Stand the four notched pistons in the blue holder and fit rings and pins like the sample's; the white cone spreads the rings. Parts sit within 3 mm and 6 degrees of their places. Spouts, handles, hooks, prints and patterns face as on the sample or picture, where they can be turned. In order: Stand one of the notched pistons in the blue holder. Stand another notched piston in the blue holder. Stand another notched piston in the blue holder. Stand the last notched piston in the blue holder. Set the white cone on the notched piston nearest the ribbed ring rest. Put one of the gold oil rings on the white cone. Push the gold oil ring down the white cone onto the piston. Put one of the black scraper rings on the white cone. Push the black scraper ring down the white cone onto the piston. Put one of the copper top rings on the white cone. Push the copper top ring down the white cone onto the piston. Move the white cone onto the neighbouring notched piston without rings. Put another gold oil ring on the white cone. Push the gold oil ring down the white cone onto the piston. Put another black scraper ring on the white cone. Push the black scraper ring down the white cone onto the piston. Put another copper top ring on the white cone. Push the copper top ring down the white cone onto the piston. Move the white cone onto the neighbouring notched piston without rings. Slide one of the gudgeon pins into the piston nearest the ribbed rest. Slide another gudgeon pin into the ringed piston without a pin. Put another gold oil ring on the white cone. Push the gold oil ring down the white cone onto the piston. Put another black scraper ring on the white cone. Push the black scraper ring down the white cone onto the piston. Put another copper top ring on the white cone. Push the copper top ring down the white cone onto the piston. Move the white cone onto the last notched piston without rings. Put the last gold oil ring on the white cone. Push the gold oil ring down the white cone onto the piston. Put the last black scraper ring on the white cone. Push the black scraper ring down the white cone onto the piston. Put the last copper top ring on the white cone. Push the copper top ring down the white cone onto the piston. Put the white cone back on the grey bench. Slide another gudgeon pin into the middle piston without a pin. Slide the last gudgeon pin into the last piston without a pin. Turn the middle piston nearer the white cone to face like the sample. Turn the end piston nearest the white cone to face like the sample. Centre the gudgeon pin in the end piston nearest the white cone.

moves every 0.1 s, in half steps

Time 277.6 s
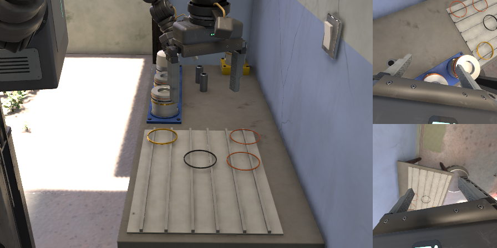C528 R509577418500600500410500457110e467498374 L504637621544582463435500424109e415557659

L539518399500484500500e558514483
L539518399500484500500e565520478
L538518402500484500500e568522473
L540518401500484498500e574524465
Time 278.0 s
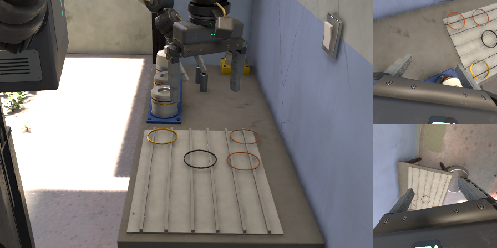C528 R509577418500600500410500457110e466498375 L513641599548582468445500416109e429561654

L538520402500484500500
L537518400500484500500
L539518399500484500500
L537518400500484500500
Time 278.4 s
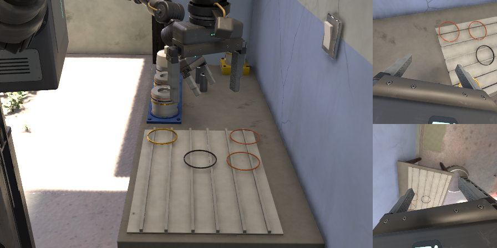C528 R509577418500600500410500457110e467498375 L521645578551582474455499411109e446567644

L539518399500484500500
L540518401500484500500e581522421
L538518402500484500500e577520414
L538516402502484500500e574520406
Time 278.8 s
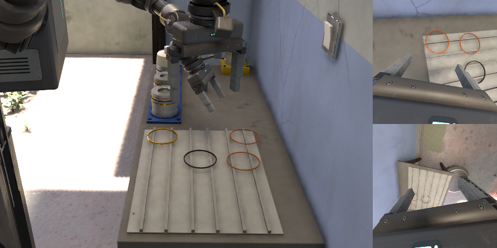C528 R509577418500600500410500457110e467498375 L529648560553582479465499406109e464572628

L536518402502484500500e565526402
L537518400500484498500e559524395
L537518400500484498500
L538516402500484500500
